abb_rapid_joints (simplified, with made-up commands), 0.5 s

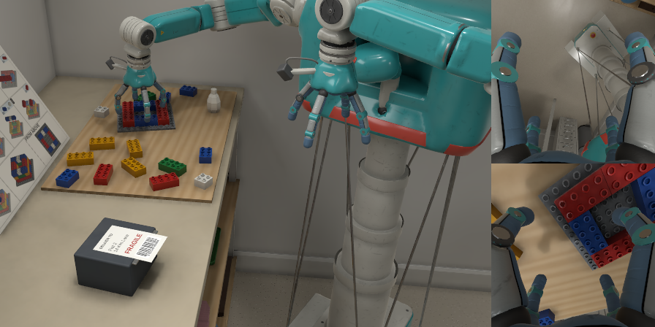R joints -35 63 32 109 -115 95 26, 186 -635 881, -6 -9 -99, -85 53 1, 105, tips 0 -59 123, 59 0 123, 0 59 123, -59 0 123. L joints 98 26 -66 100 -80 96 5, 354 -7 1090, 0 0 -100, 0 -100 0, 126, tips 0 73 123, 73 0 123, 0 -73 123, -73 0 123. Torso joints 476. Base. Camera 1184 359 1541, -72 -47 -51, -56 83 4
T_ROB_R: MoveAbsJ [-34.9,63.4,31.6,109.0,-114.5,94.7,25.8], v10, fine, tool0;
T_ROB_R: g_MoveTo 104.8;
T_ROB_R: Set_thumb [0.0,-59.3,123.1];
T_ROB_R: Set_index [59.2,0.0,123.1];
T_ROB_R: Set_middle [0.0,59.0,123.3];
T_ROB_R: Set_ring [-58.9,0.0,123.2];
T_ROB_L: MoveAbsJ [97.8,25.9,-65.8,100.4,-79.6,96.1,5.4], v10, fine, tool0;
T_ROB_L: g_MoveTo 126.1;
T_ROB_L: Set_thumb [0.0,72.7,123.1];
T_ROB_L: Set_index [72.8,0.0,123.1];
T_ROB_L: Set_middle [0.0,-72.8,123.1];
T_ROB_L: Set_ring [-72.8,0.0,123.1];
Set_torso [475.5];
Set_base [0.0,0.0,0.0];

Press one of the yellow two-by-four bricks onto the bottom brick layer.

T_ROB_R: MoveAbsJ [-11.4,72.0,12.9,90.0,-108.0,90.6,-3.1], v300, fine, tool0;
T_ROB_R: g_MoveTo 74.4;
T_ROB_R: Set_thumb [0.0,-47.0,123.1];
T_ROB_R: Set_index [39.9,0.0,122.9];
T_ROB_R: Set_middle [0.0,40.0,123.0];
T_ROB_R: Set_ring [-40.1,0.0,123.0];
Set_base [0.2,0.0,0.0];
